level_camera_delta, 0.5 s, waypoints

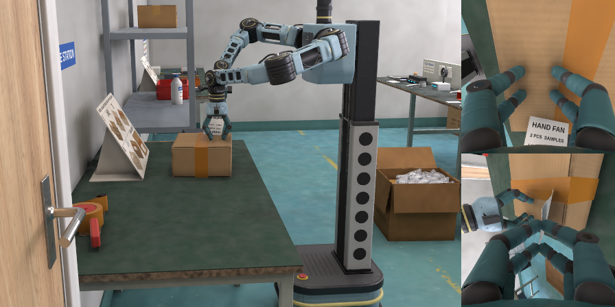R -54 369 2201, -5 61 -79, -1 79 62, 0, tips 19 -2 130, 19 11 130, -19 7 130, -19 -4 131. L -54 449 2040, 0 100 0, -100 0 0, 32, tips 19 24 131, 19 -24 131, -19 -24 131, -19 24 131. Base. Camera 1328, 0 25 97, 100 1 0

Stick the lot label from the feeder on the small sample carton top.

R500482496t500504498i500494498m500492496r500508496 L501506500500500500502t500500500i500498501m500498501r500501500 B500500500
